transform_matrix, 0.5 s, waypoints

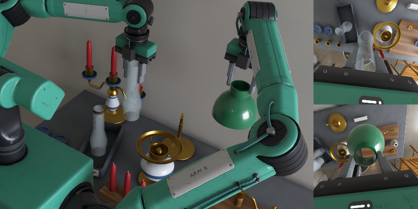R 600 -321 426, 0 0 -100, 0 -100 0, 55. L 516 -24 375, 0 0 -100, -1 -100 0, 37. Camera -403 -587 1105, 70 36 -61, 52 -85 8
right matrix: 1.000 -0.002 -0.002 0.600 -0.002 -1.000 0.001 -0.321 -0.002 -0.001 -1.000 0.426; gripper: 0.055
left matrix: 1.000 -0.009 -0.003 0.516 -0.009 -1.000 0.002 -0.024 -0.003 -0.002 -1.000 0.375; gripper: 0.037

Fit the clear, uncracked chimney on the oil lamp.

right matrix: 1.000 -0.002 -0.002 0.599 -0.002 -1.000 0.001 -0.321 -0.002 -0.001 -1.000 0.426; gripper: 0.046
left matrix: 1.000 -0.009 0.000 0.512 -0.009 -1.000 -0.002 -0.131 0.000 0.002 -1.000 0.342; gripper: 0.027
